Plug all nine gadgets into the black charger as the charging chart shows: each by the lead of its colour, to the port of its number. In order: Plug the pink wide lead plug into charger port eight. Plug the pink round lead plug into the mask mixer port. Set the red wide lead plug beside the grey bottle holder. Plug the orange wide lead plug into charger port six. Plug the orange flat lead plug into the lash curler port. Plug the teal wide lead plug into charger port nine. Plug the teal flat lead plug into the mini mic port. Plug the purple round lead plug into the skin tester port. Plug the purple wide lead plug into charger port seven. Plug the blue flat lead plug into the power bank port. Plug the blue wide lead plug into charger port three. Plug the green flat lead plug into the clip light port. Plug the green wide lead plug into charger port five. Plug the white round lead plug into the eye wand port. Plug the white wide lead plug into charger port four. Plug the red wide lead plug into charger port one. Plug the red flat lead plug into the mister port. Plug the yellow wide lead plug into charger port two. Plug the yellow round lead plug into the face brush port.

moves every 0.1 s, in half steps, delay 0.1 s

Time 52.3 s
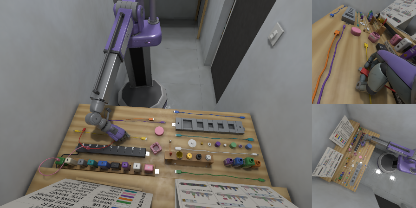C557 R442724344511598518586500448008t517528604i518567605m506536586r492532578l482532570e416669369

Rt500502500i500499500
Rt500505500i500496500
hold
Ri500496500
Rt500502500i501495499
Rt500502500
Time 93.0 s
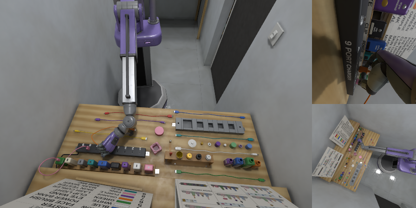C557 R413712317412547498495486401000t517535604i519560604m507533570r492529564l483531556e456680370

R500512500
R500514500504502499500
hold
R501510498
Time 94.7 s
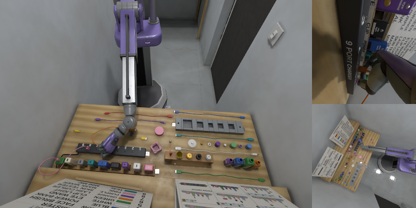C557 R413712317412547501493489401000t518534605i518562605m507533570r492529564l483531556e456679369

R499498502498500499500t500497499i500502500
Rt499493500i499506500m500500505r500500503l500500502
Rt498491499i499508501m500501510r500501506l500500509
Rt499495500i499505501m499501511l500500507
Rm499502510l500501509
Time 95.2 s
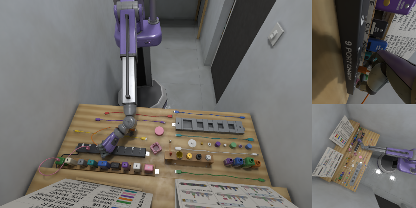C557 R413712317412547500493488401008t517527604i518568605m507533574r492529568l483530559e456680369

Rt501501500m499503508r499501503l500501506
R499496502i500499500m500501503r499501503l500501505
R506488502m500501503r499501503l500502505
R512478502m500502502r500501503l500501502
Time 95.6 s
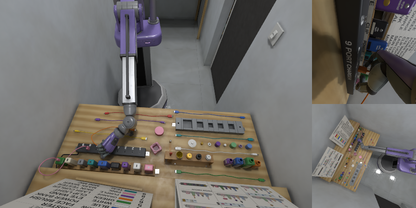C557 R413712317412547500493488401012t517526604i517570606m506535584r492530573l482531566e456679369

R523466501m500502502r500501503l500501502
R529458501m500501501l500501502
R521468501
hold
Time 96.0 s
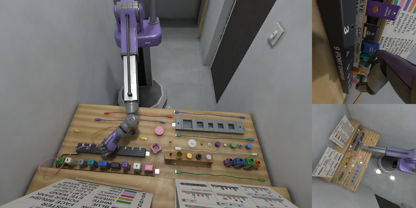C557 R417705317412547500494488401011t518526604i517570605m506536586r492532578l482532570e460674369

hold
hold
R513486517499500496500
R528474535498502487500
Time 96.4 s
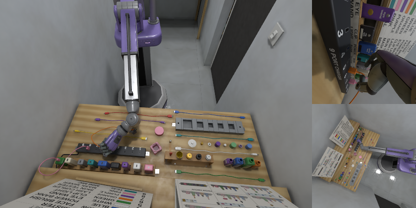C557 R418704317412547500493488401011t518526604i517569605m506536586r491532578l481533570e461673369

R535468554498502468500
R534470562496502448500
R527474564497502440500
R520480559495502439500
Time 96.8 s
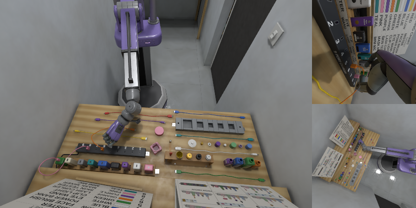C557 R427699329428570500489489401011t518526604i517569605m506536586r491532578l481533570e462660380

R516484558495502439500
R513488557496502437500
R511490556496502437500
R511490556496502437500
